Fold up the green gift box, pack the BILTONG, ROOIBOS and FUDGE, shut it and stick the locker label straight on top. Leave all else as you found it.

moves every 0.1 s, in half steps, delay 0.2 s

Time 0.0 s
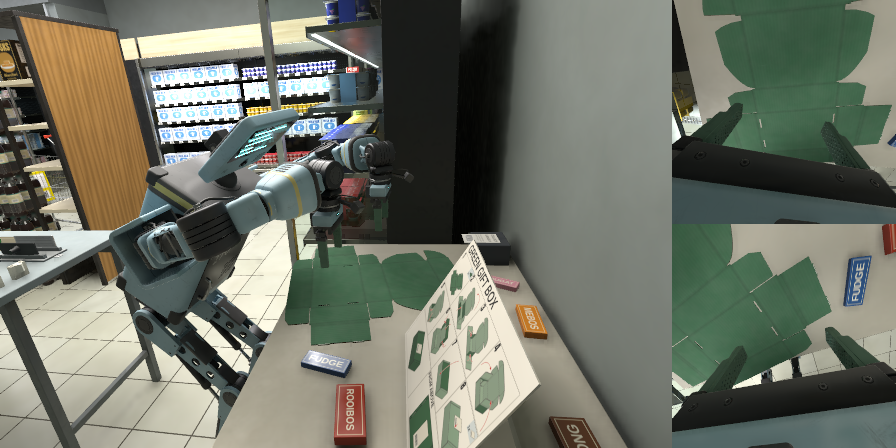C520 R489606468500600500472500404110e434562416 L528604521500600499472499404110e491562587

hold
Le496488499
Le489474499
Le486466495
Le484466494
Le483466492
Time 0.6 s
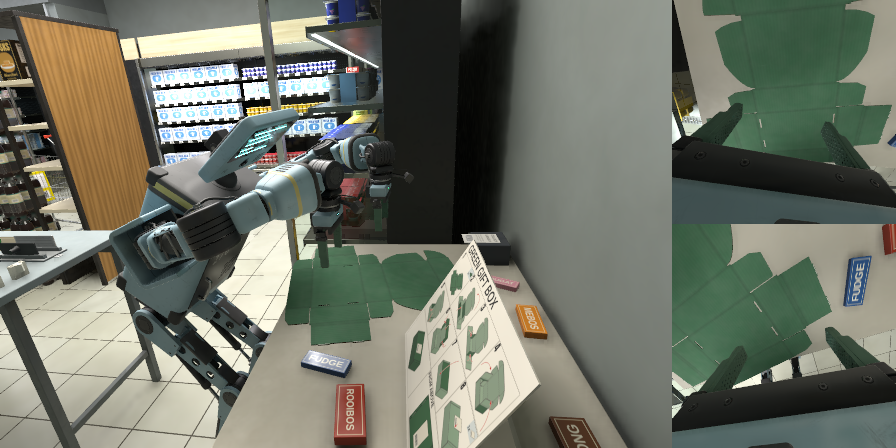C520 R489606468500600500472500404110e434562416 L528604521500600499472500404110e490559587

Le481466490
Le481466488
Le480468486
L500498500e483474490
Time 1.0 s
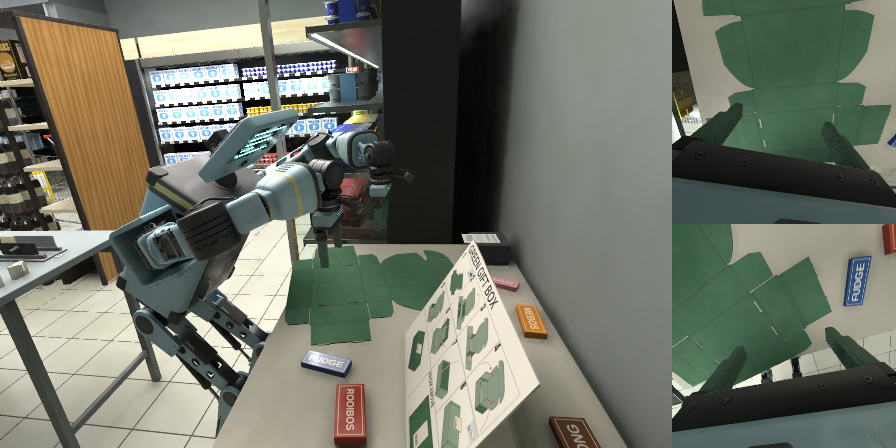C520 R489606468500600500472500404110e434562416 L528604521500600499472500404110e486551585

Le492486492
hold
hold
hold
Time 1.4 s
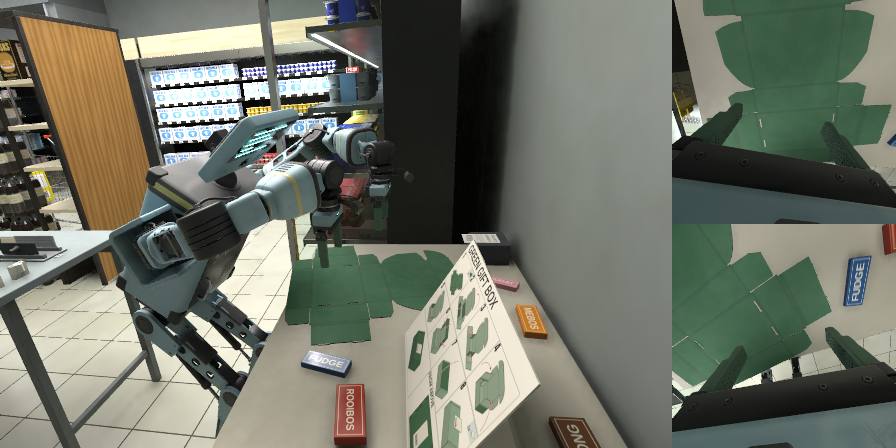C520 R489606468500600500472500404110e434562416 L528604521500600499472499404110e483546583

R493512520504522493460
R486524541506544484460
R484530550508550482460
R486528549510550481464
R485530547510552481500
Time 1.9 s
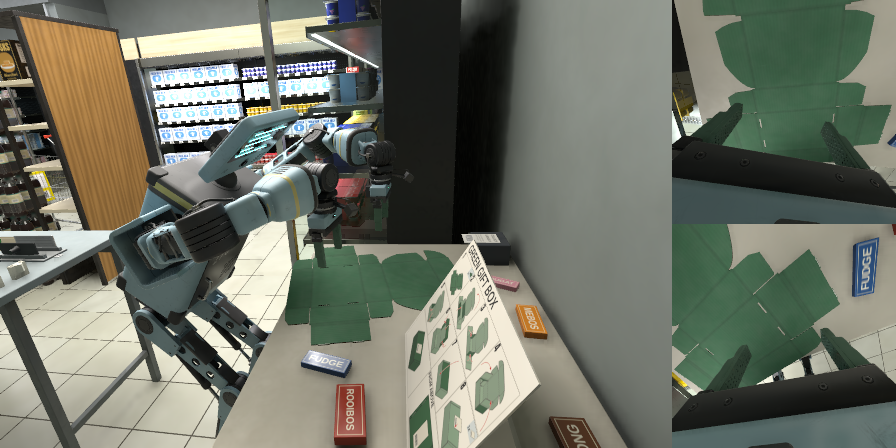C520 R488609472506600502457504410090e433562415 L528604521500600499472499404110e483546583

R485530547508552482500e502486510
R484528550508550483500
R484526550510550483500
R486528549510552481500
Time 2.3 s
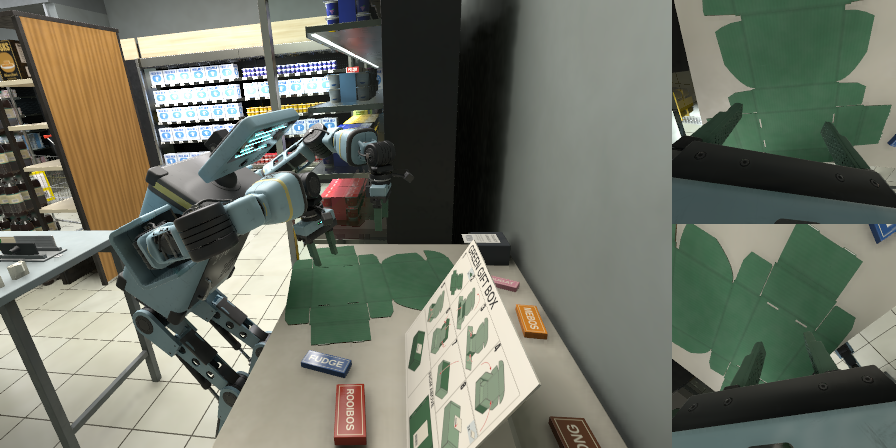C520 R484616483521598503428517433054e433561415 L528604521500600499472499404110e483546583

R485530547510552481500
R486530549510552481500
R486528549508552482500
R484528550508550482500e539488571
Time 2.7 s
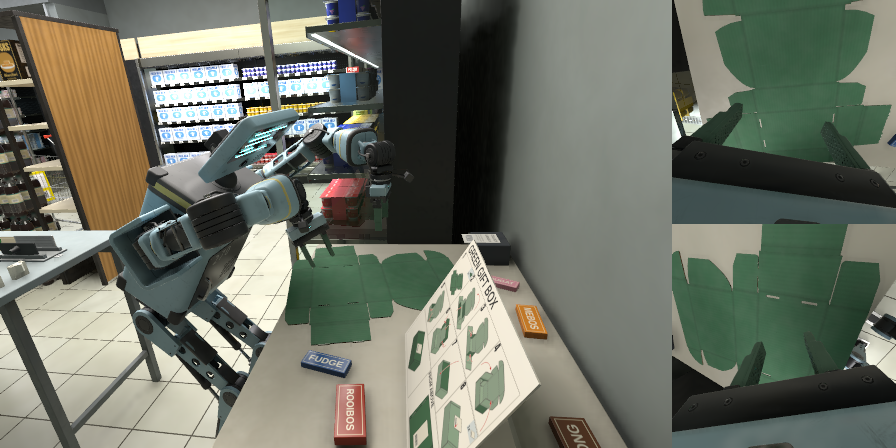C520 R481622494535594498411532466054e438559422 L528604521500600499472499404110e483546583

R483530548510550481500e538492577
R483530548510552481500e540500583
R484530550510550483500e537506590
R484528550507542486500
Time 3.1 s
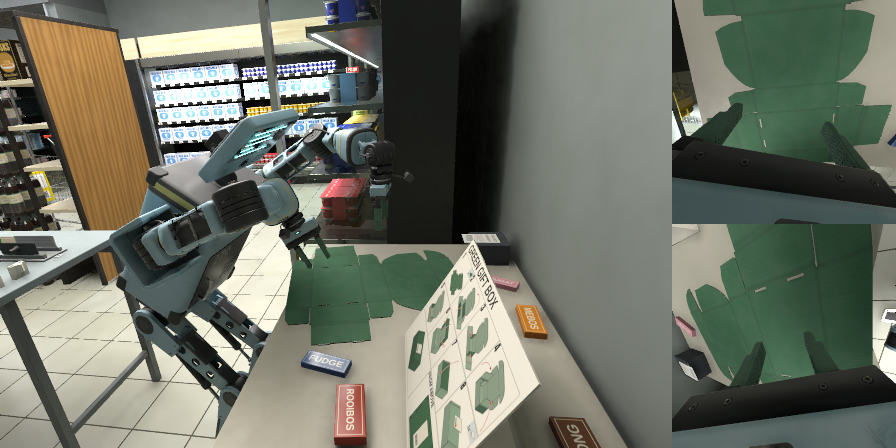C520 R477628504545589489411546504054e446557437 L528604521500600499472499404110e483546583

R485526545505532488500
R490518527
R498506507501504498500
hold
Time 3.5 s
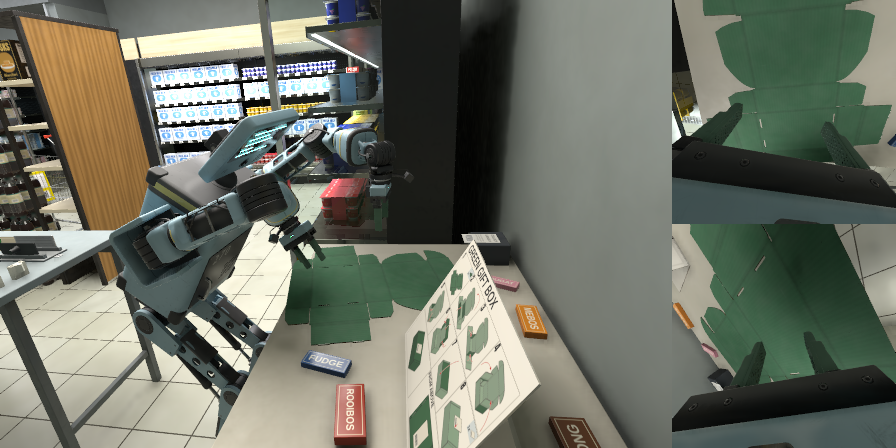C520 R474634515549584478423554533054e453559456 L528604521500600499472499404110e483546583

hold
hold
B500498502
B499494506
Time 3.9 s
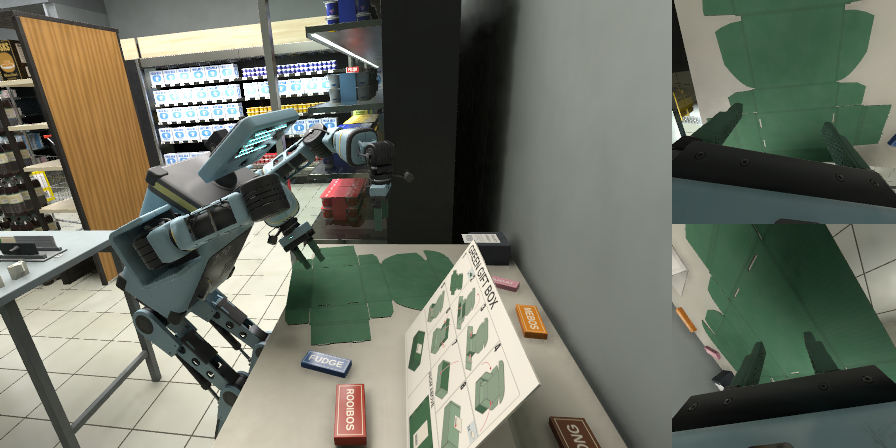C520 R473635516550584478424555535054e454559457 L528604521500600499472499404110e483546583

B498489510
B497485514
B496481518
B495478522
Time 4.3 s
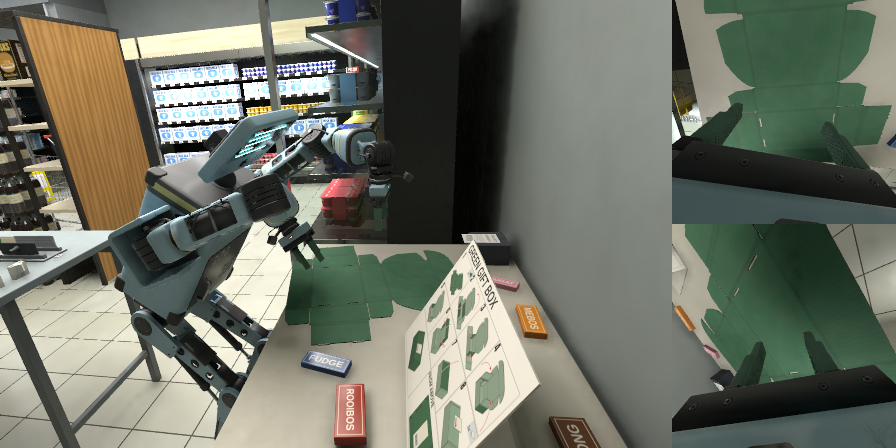C520 R473635515550584478423555534054e454559456 L528604521500600499474499404110e481546582

B495474525
B495471528
B495468531
B494466533
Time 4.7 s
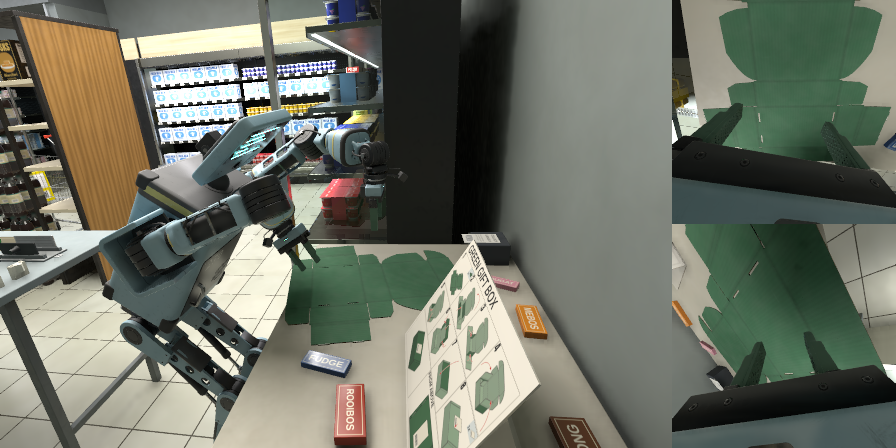C520 R469635513552584482421555528054e455559453 L524604522500600499480499402110e473546580

B494465534
B494464535
R500500500 B493463536
B493462536
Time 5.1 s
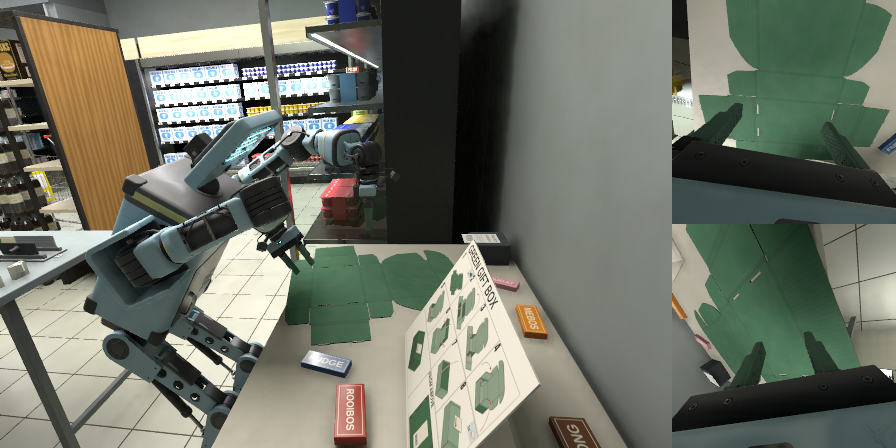C520 R465635509553584487419555521054e456559448 L518604523500600499490499401110e462546576

B494463536
B494464536
B494465534
B494467532
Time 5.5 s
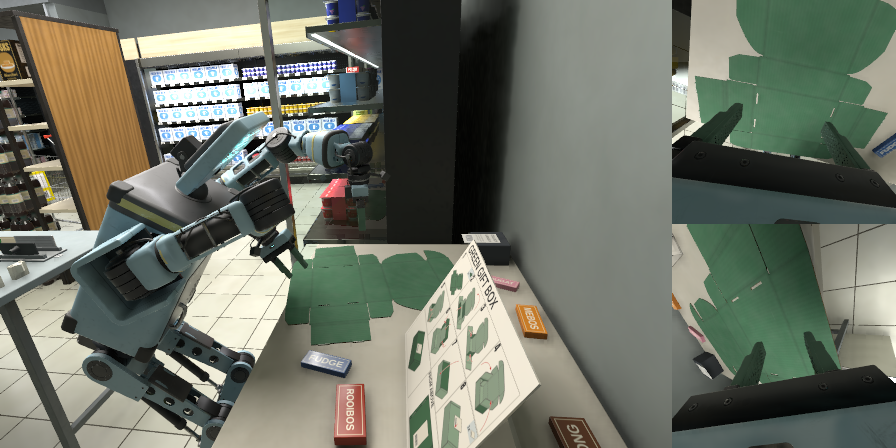C520 R460635503554584493417555511054e458559442 L511604524500600499501499400110e450546570

B494469530
B495471528
B495475525
B496478521
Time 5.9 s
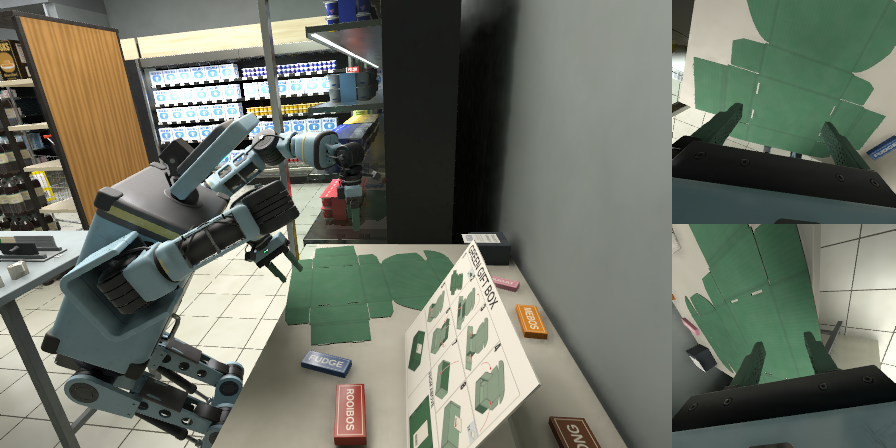C520 R457635499555584498416555504054e461559437 L506604524500600499510499400110e440546564

B497482517
B497486514
B498490510
B499495505
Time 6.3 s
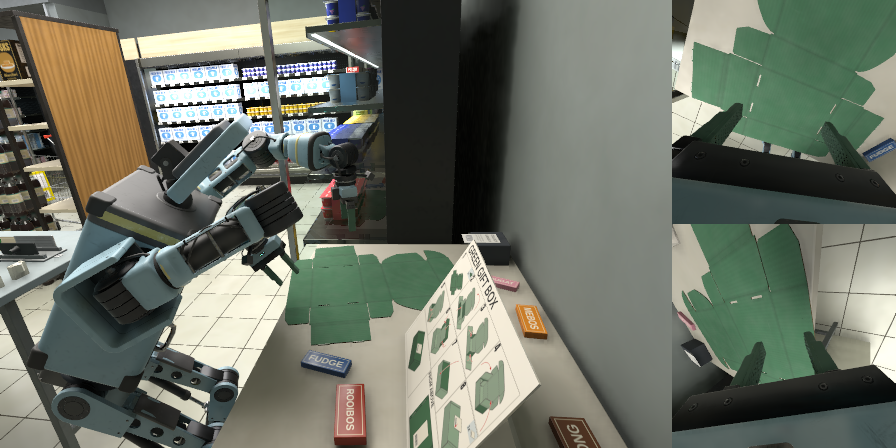C520 R454635495555584502416555497054e463559434 L502604523500600499518499402110e433546559

hold
hold
hold
hold
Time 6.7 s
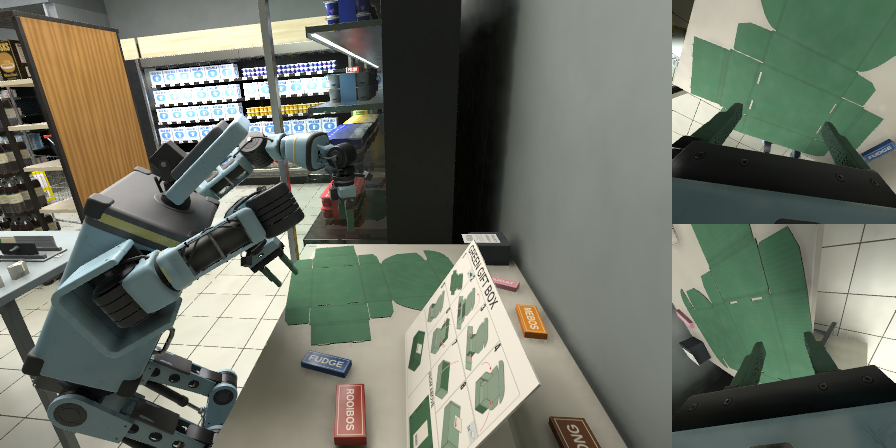C520 R454635494555584503416555496054e464559433 L501604523500600500519499402110e432546558

L499532496502520500490e510524514
L501564496502540500500e523550525
L501576496502548501500e521556526
L501572496502548500500
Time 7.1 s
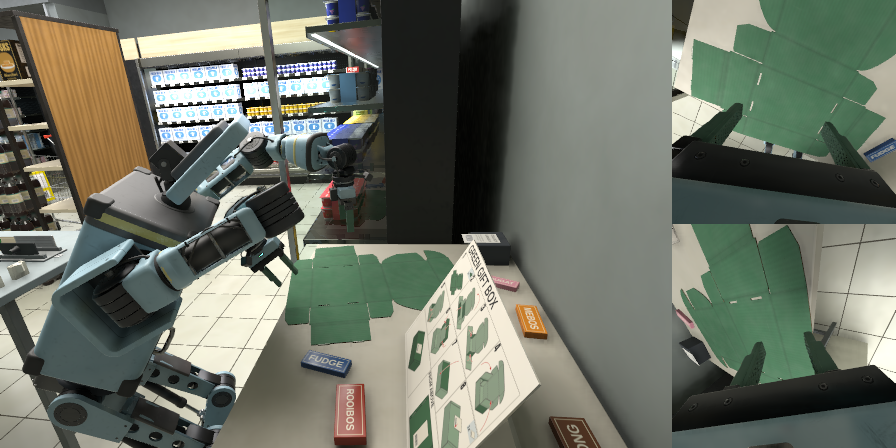C520 R454635494555584503416555496054e464559433 L500606523501600500513500401110e432548559

L500574492502548500500
L500572494502546500500
L501568496502540500500
L501560496502532500500
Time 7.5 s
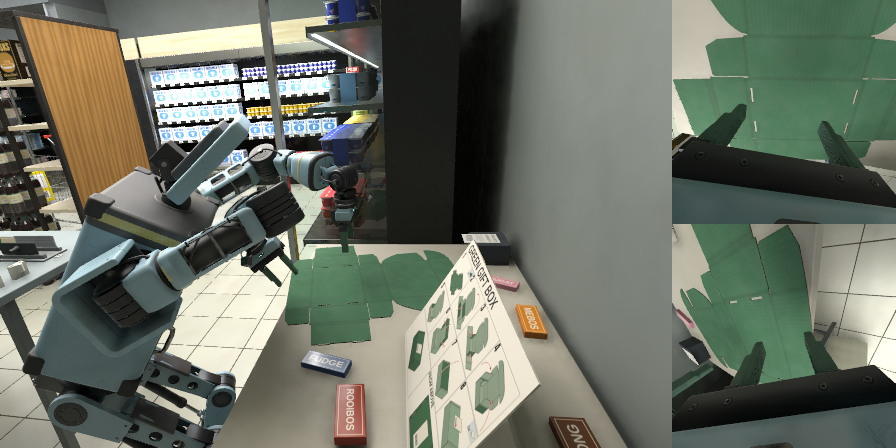C520 R454635494555584503416555496054e464559433 L501621522501600501481502402100e437559563

L499540496502522500500
L500520498502512500500
hold
L500502500
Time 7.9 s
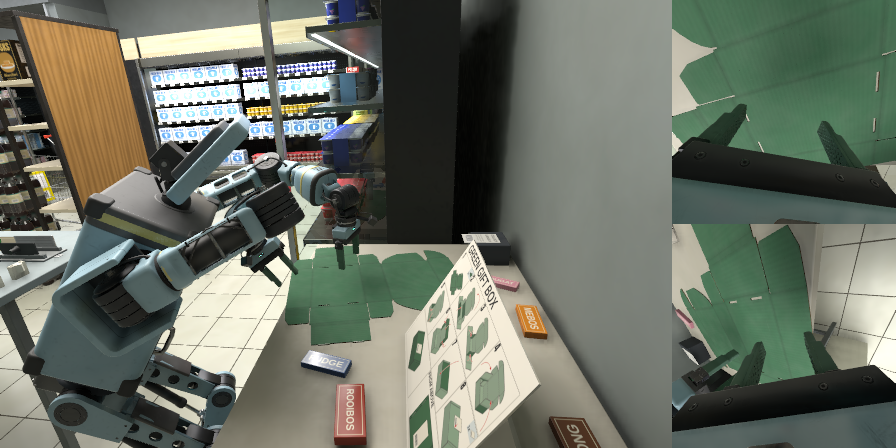C520 R454635494555584503416555496054e464559433 L501636521501600503453503412100e439565563

hold
hold
L500500500
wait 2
R500546502500502500500 L504542499e509518494
R502588501 L508582500e515540492
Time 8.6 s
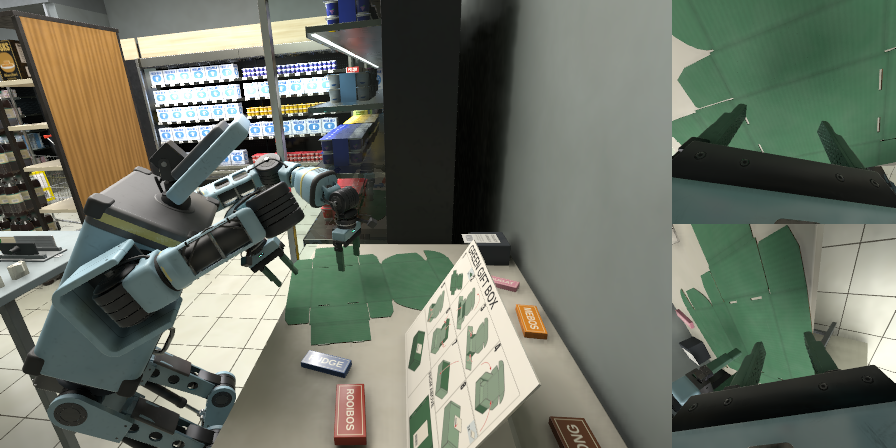C520 R454635494555584503416555496054e464559433 L501637521502600503452504412100e439566563

R504578501498502500500 L506578500498500500500e513538495
R504544501 L502548500
R500520500 L498532499
R500510498 L498540499
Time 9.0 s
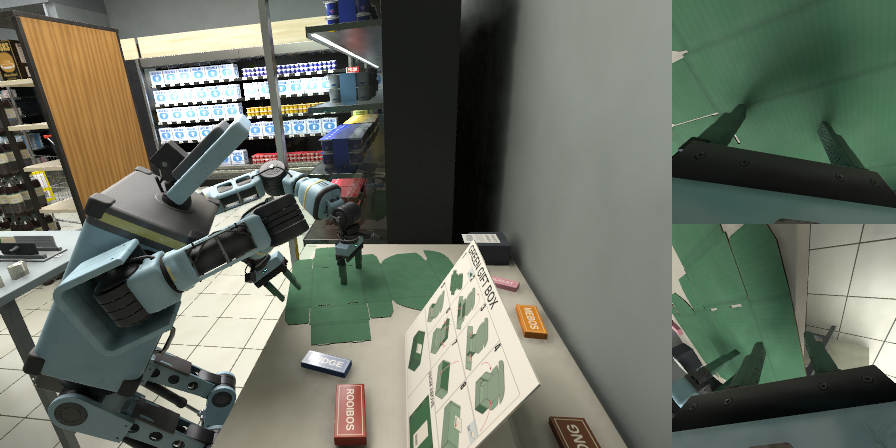C520 R455649494554584502416554497054e465567437 L502649521501600502452503412100e442572562

L498544500
R504504501 L498546500
R504502501
hold
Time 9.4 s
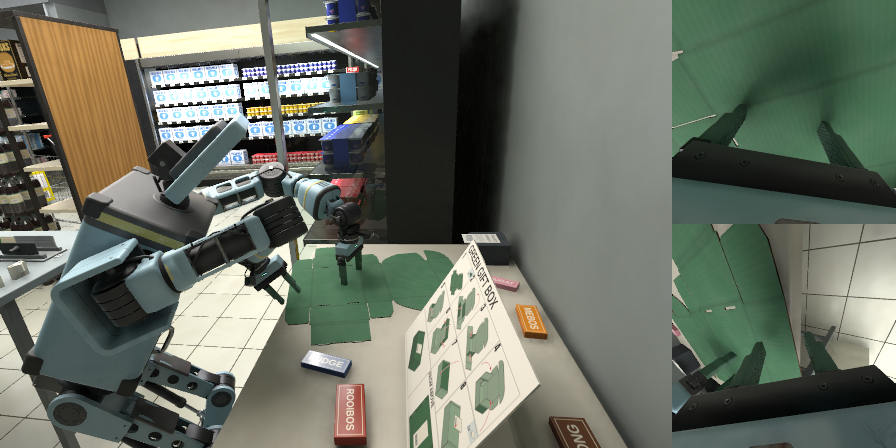C520 R454651494555584502416555497054e465569438 L502650521501600499452500412099e442574563

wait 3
R508502500
hold
R506502500
hold
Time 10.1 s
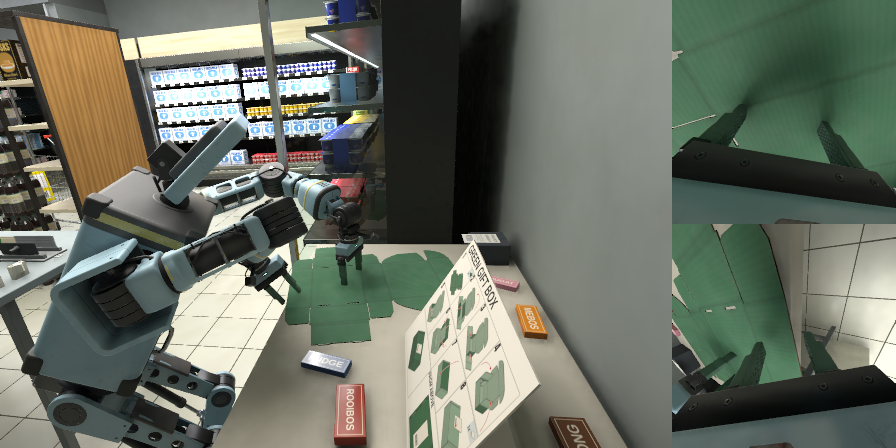C520 R454651494555584502416555497054e465569438 L502650521501600499452500412099e442574563

hold
R511508501
R518512499
R522506498
R523492500
R525472502
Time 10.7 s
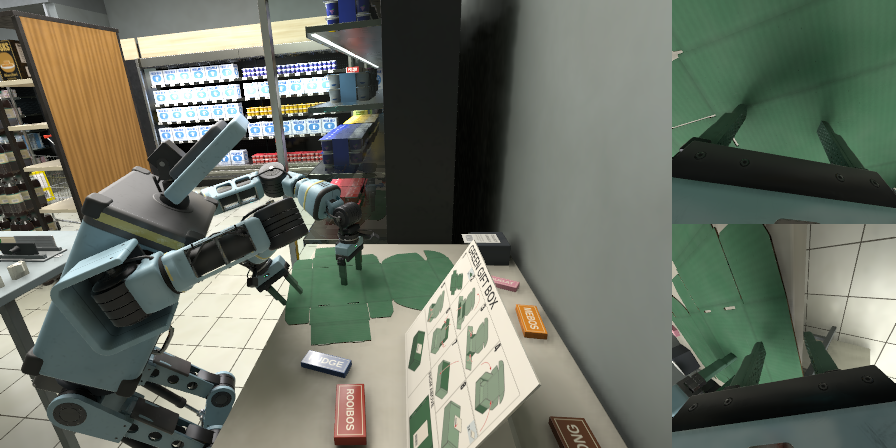C520 R456652494555584502416555497054e466570438 L502650521501600499452500412099e442574563

R531452500
R537440501
R545434499
R492526500500500502500 L504504499500500500500
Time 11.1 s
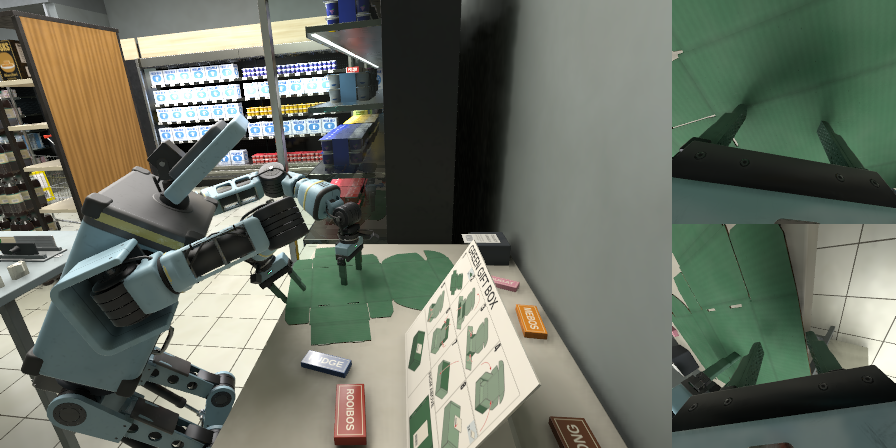C520 R458649494552585502415552496061e466568434 L502650521501600499452500412099e442574563

hold
hold
hold
L500504500
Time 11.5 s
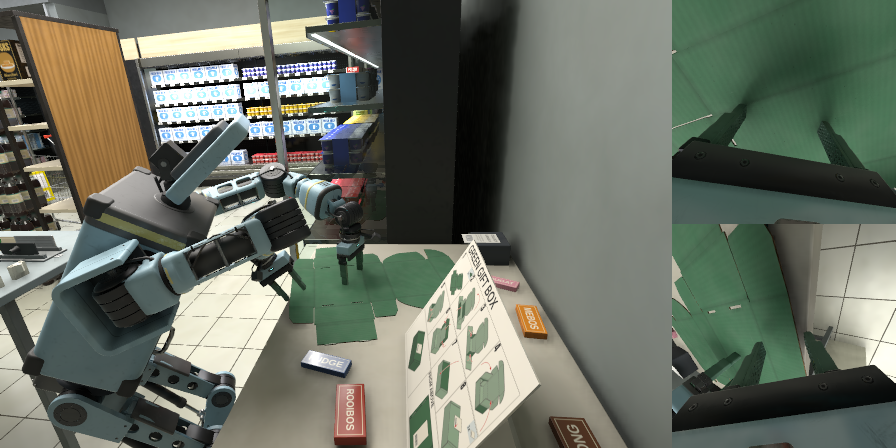C520 R458648494551586501414551496055e467568433 L503650521501600498452499412099e442574563

R499494502 L500506500
R494472501500498498500 L500516500
R487458499499498496500 L500526500
R482468501501500496500e488476509 L500536500
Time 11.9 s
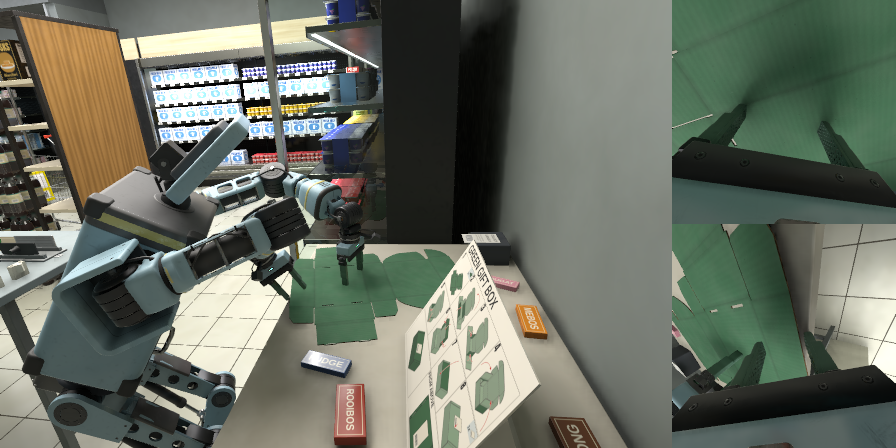C520 R458647494552585502415552497054e466567434 L503650521501600499452500412100e442574563

R482486502e489484513 L498542500
R488496503 L499544502
R497500503500500500500
hold
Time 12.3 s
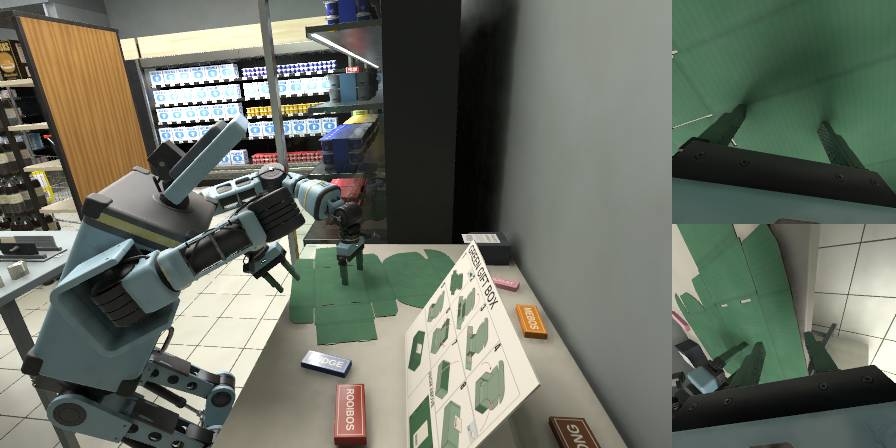C520 R454640494555584503416555496054e464562435 L503650521502600499452500412100e442574563

hold
hold
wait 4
R520530499500498500500
R534556496500496502500
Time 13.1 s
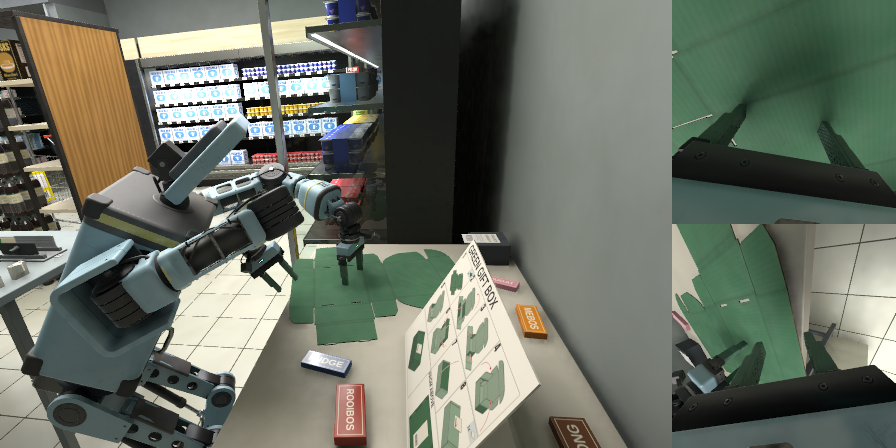C520 R453640494555584503417555496054e464562436 L503650521502600499452500412100e442575563

R528554495
R514538499
R507524502
R509526502498500500500
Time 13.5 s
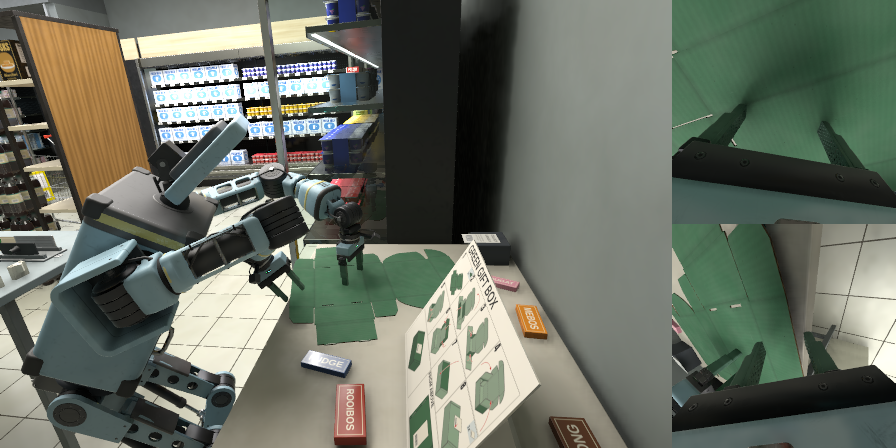C520 R457648493554584504416554495053e466567434 L503650521502600499452500412100e442575563

hold
hold
hold
R515532500
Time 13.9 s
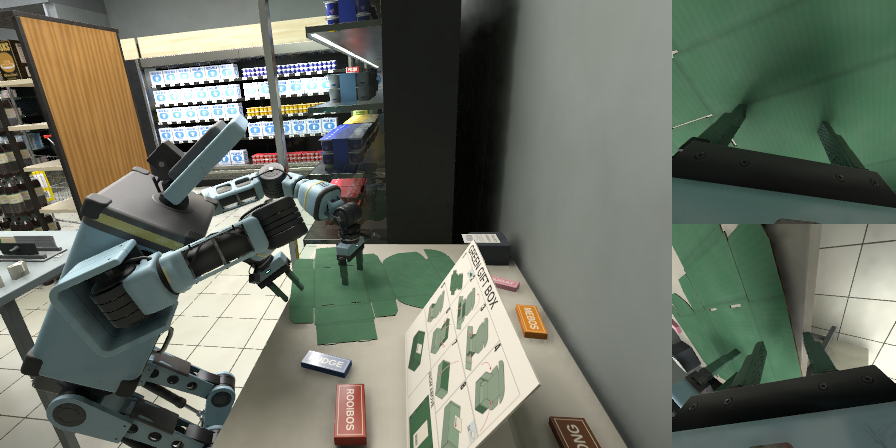C520 R457649494554584503416554494052e466568435 L503650521502600499452500412100e442575563

R519536501
R527534501
R535526501
R542506502
R548484502e500484484
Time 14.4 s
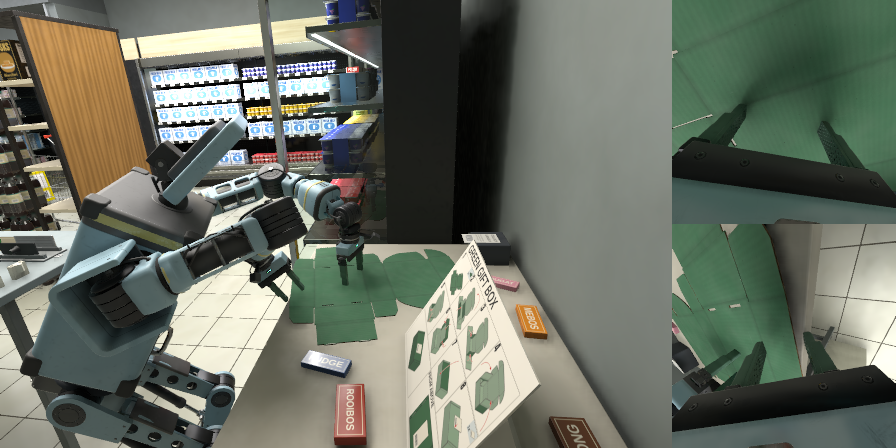C520 R457649494553585502416553494053e466568434 L503650521502600498452500412100e442575563

R554462503e497468478
R544456503
R543458506502500493500
R549466504502500491500
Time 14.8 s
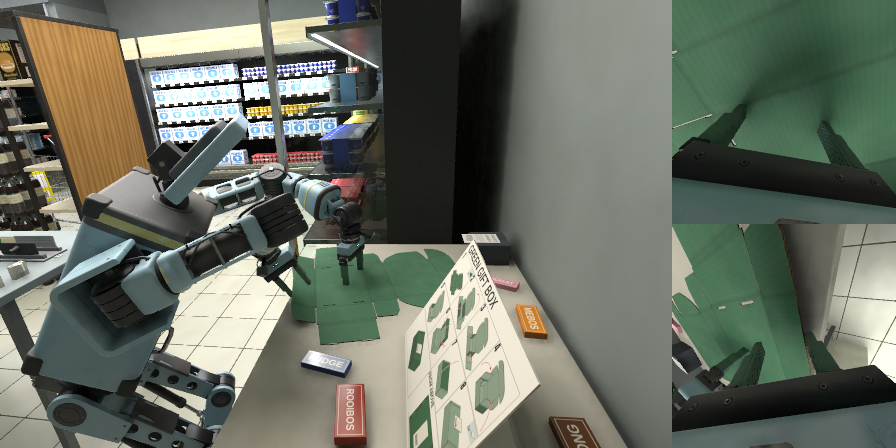C520 R463643494552585503415552494057e467565430 L504650521502600498453500412099e442575563

R557472504
R565478504500502494500
R565488504500502494500
R567500504500500492500
